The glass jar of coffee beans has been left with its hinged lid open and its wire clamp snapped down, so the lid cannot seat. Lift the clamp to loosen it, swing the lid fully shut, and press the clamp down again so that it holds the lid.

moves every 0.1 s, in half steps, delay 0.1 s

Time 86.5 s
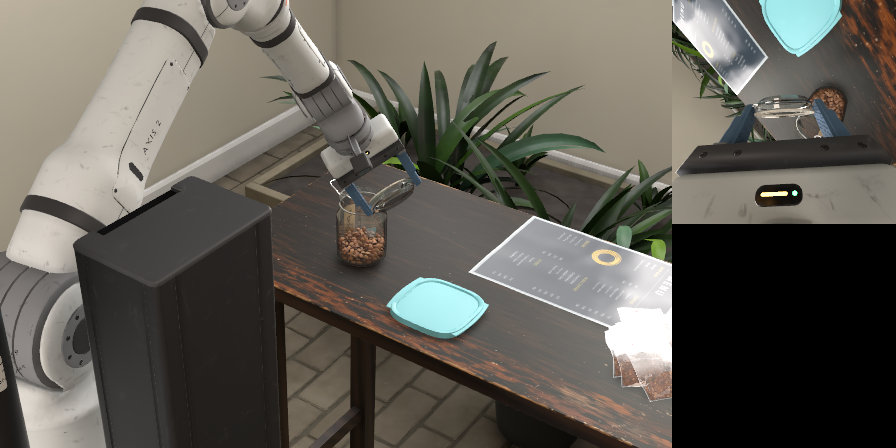C532 R524704600547585522418552477077e465592525

R485496519480472477500
R485500521477472479500
R485504521475472484500
R485508521474472486500
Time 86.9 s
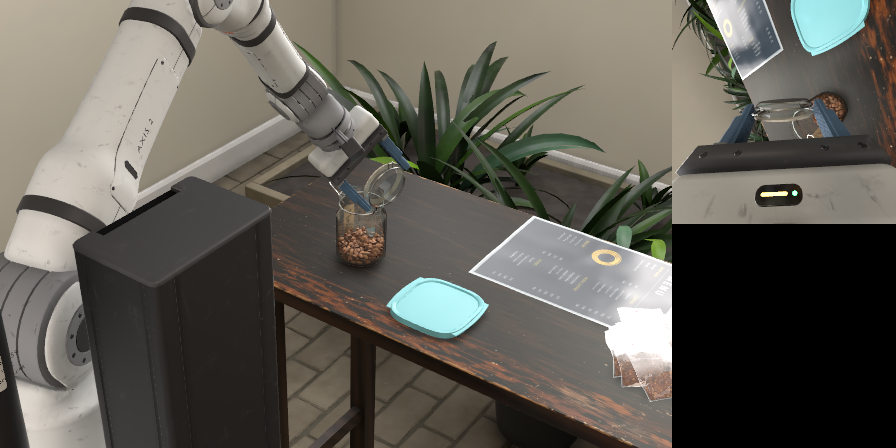C532 R522702604558579521434561456077e460593529

R485510519472472488500
R486514516470474490500
R486516516469474493500
R488518514467476495500
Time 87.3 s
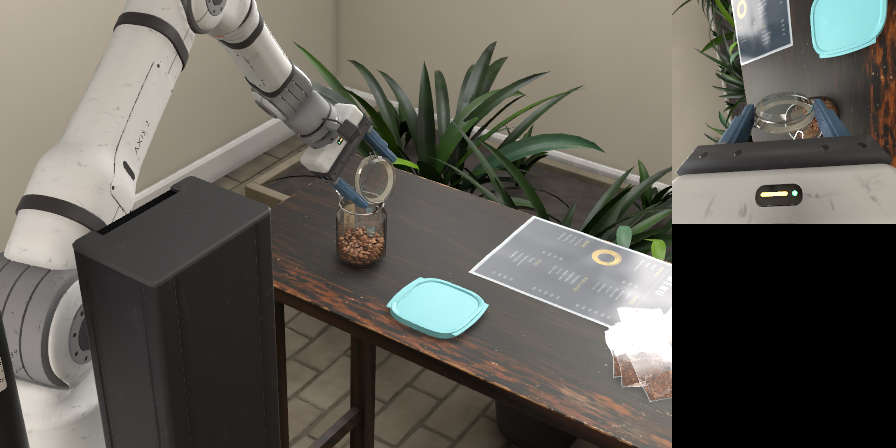C532 R519703608562577518450556434077e458597532

R490516514467478497500
R490518514465482497500
R492518511465484499500
R493522509464486502500
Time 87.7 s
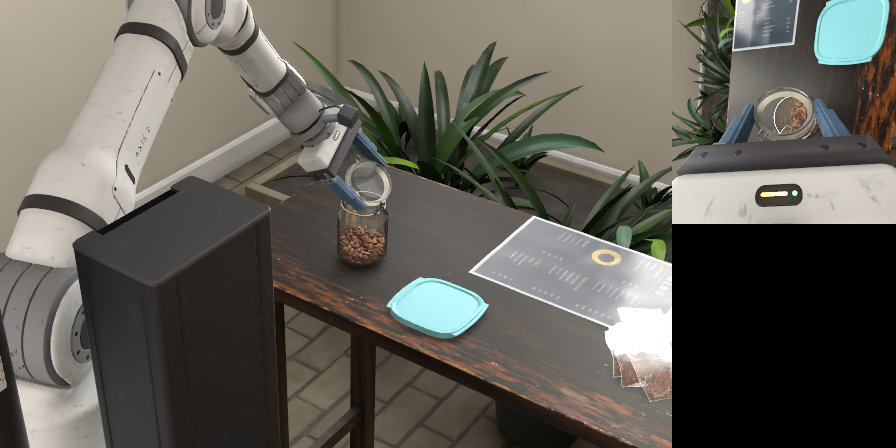C532 R516707611562578509463539416077e456603536

R495522507464488502500
R497522505464490502500
R499520504466494503500
R500516502474496502500
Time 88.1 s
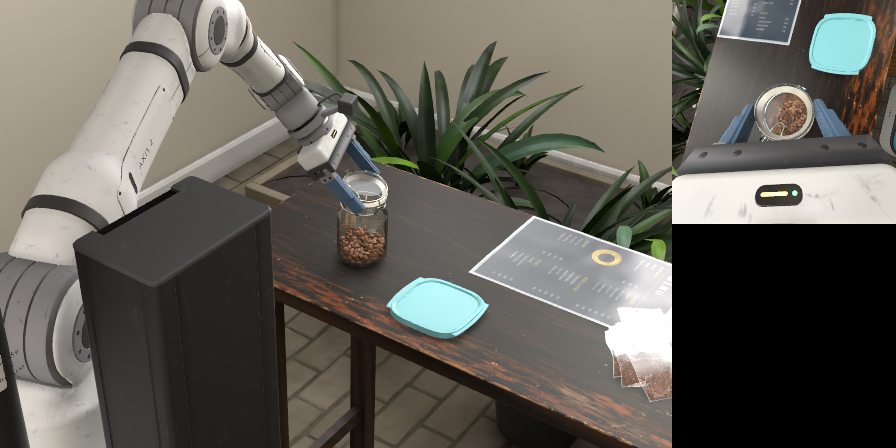C532 R515711613560580494471515406077e456613542

R502512500482498501500
hold
R502504498496500501500
hold
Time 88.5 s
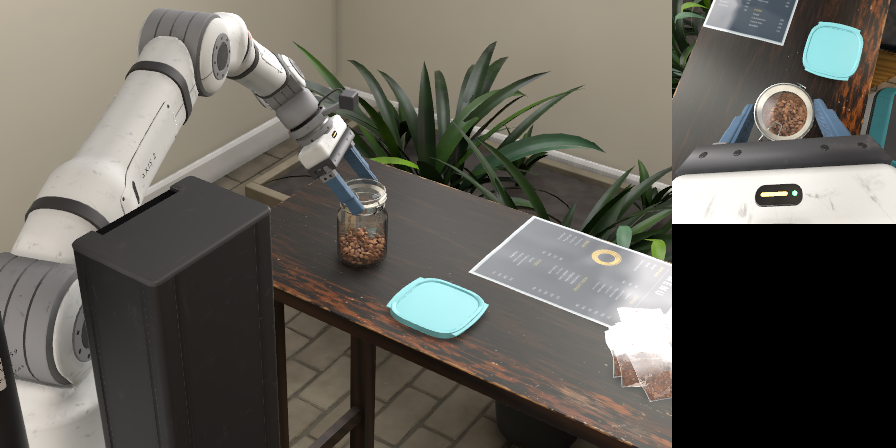C532 R515713613559579483472501404077e456622545

hold
hold
hold
R502502500500500500533
hold
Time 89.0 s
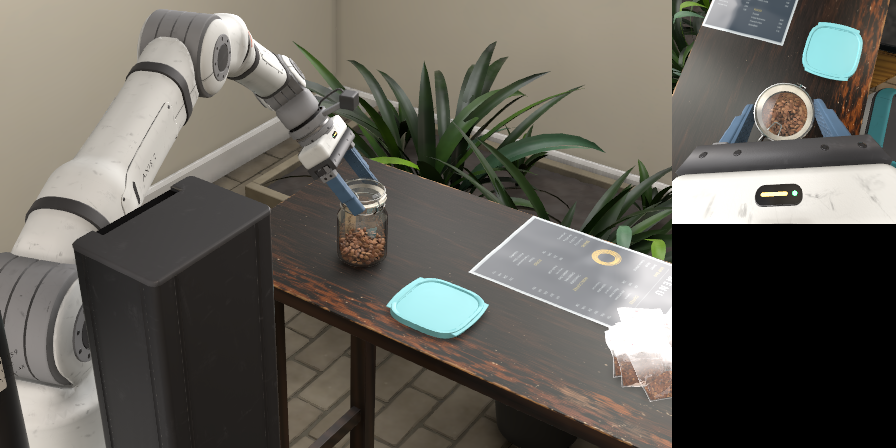C532 R515713613559579483472500404077e456622545

hold
hold
hold
hold
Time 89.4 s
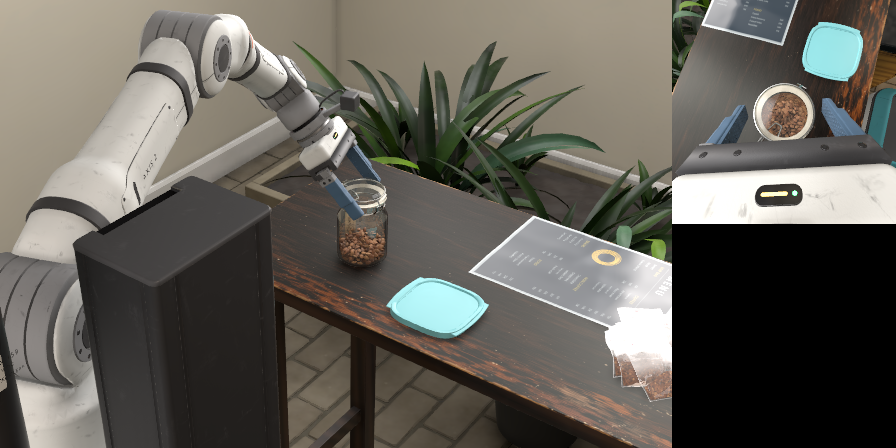C532 R515714613559579483472500404104e456622545

R494494503
R479482509
R459474510
R438472506
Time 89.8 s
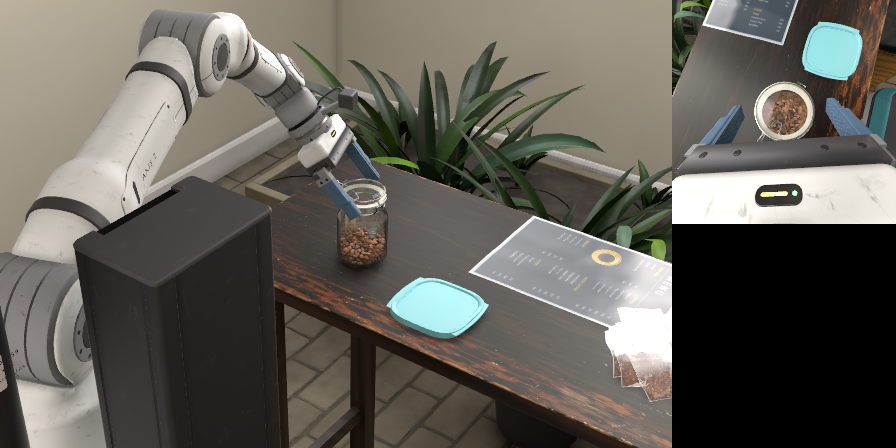C532 R513712614559579483472500404110e455622545

R429482499
R436502494
R457518495
R479516497
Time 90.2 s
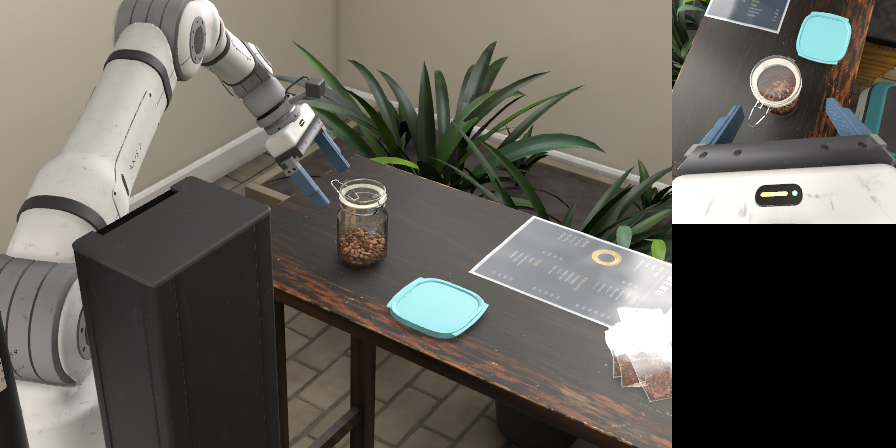C532 R501709614559579483472500404110e448616545

hold
hold
R496510503
R493524505500498500500
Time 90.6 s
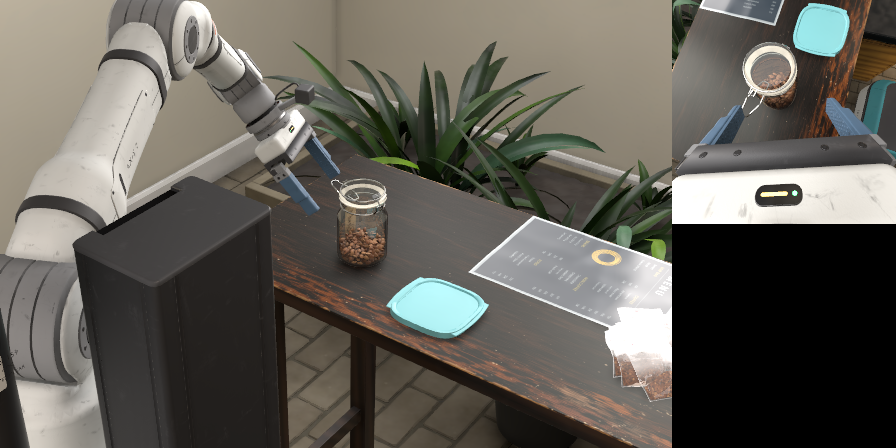C532 R498711614559579483472500404110e447617545

R492534503500496500500
R500536498
R505538491
R510536486
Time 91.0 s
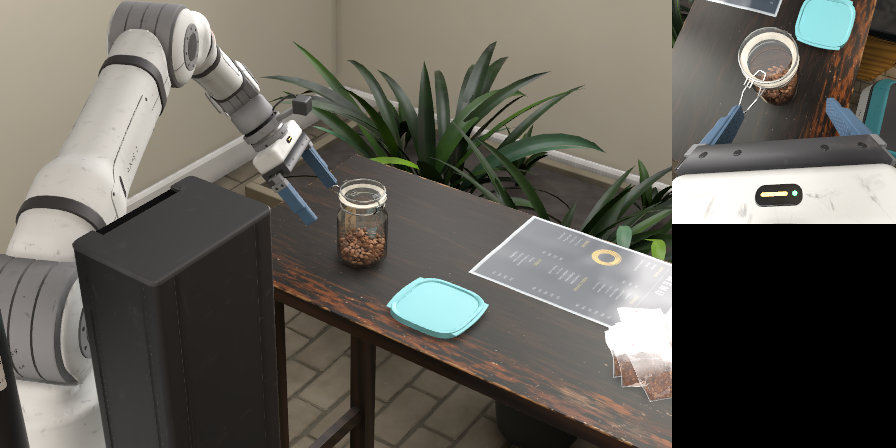C532 R497717614560579484474500403110e447620547

R512530484
R511522482
R506514487
hold
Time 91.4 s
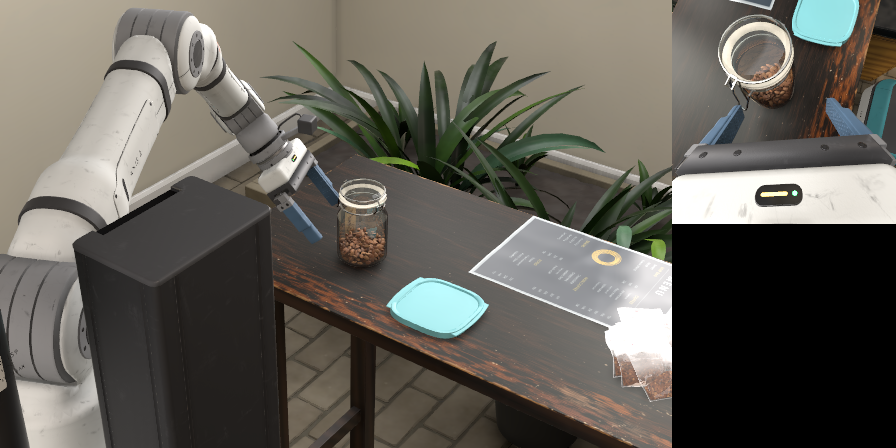C532 R499723611560579484474500403110e448622547

hold
hold
R484478504
R469456507
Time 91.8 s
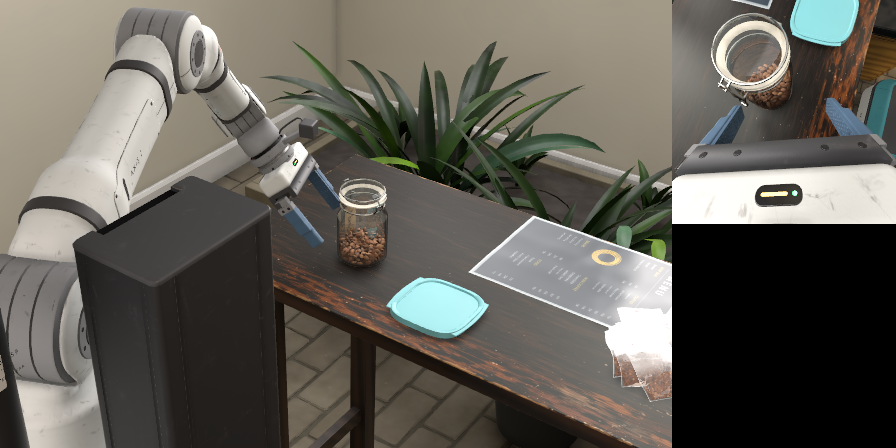C532 R499724610560579484474500403110e448622547

R456430505
R455416495
R459406486
R466410477
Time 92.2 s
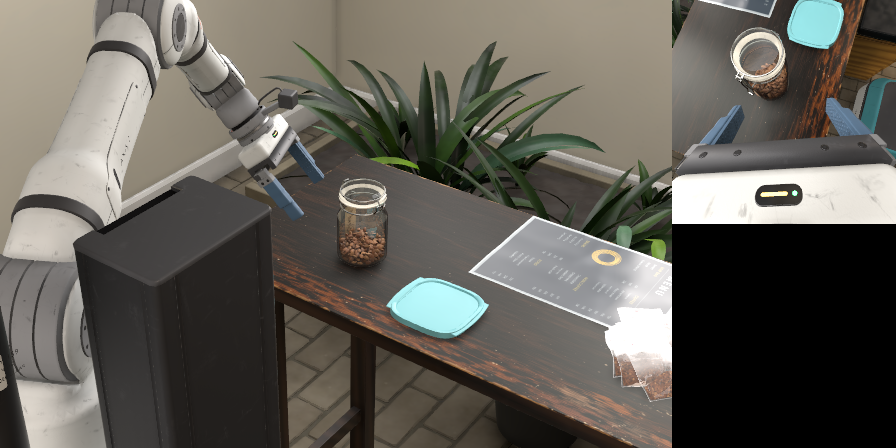C532 R491709611560579484474500403110e444613544

R478426477
R485446480
R494472489
R497490494
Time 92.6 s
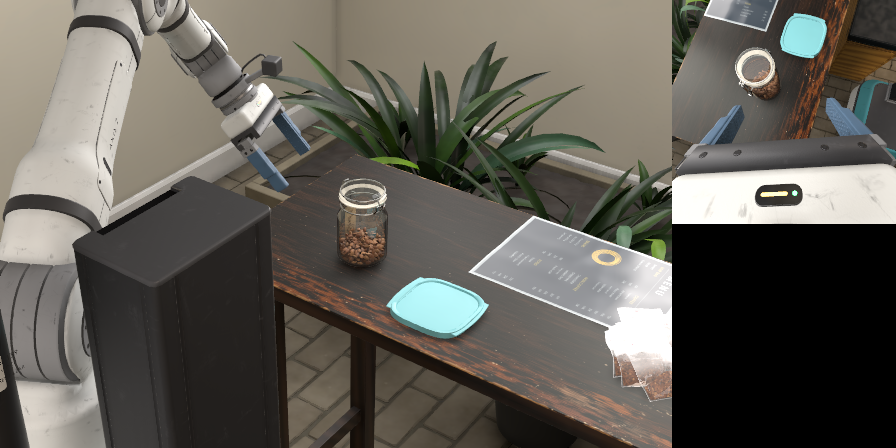C532 R486695606560579484474500403110e440600538

hold
hold
hold
hold
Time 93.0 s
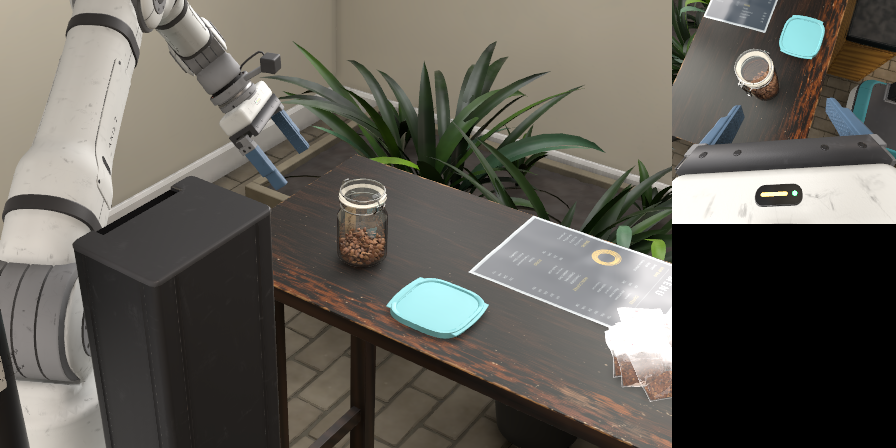C532 R486695606560579484474500403110e440599538

hold
hold
hold
hold
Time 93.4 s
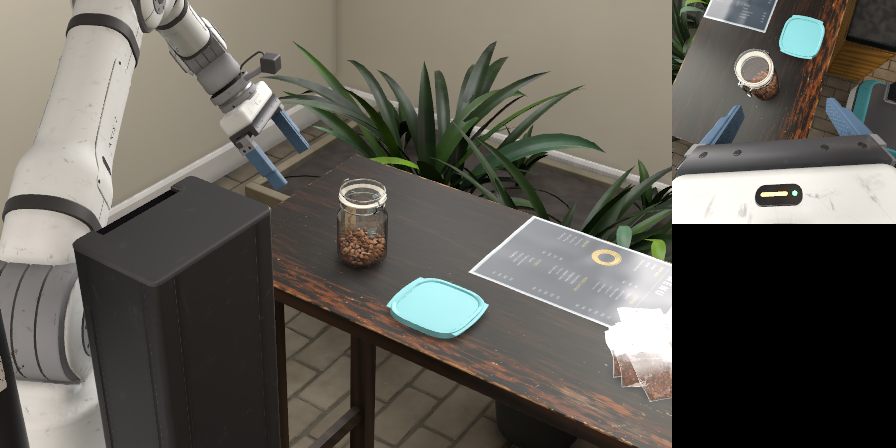C532 R486695606560579484474500403110e440599538

hold
